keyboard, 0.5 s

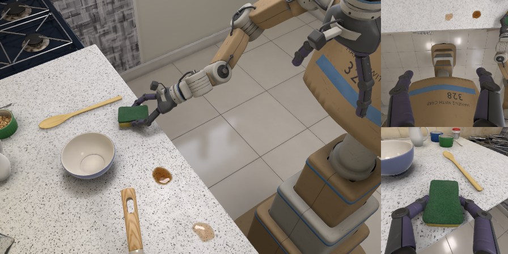R -170 872 737, -86 50 -9, -11 0 99, 51, tips 0 -36 146, 0 32 147. L 245 438 445, 0 100 0, -56 0 83, 126, tips 0 75 146, 0 -74 147. Camera 1805, 1 79 62, 100 -1 0

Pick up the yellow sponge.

R> d1 r13 s4 x21 thumb 0 1 -1 index 0 -4 -2
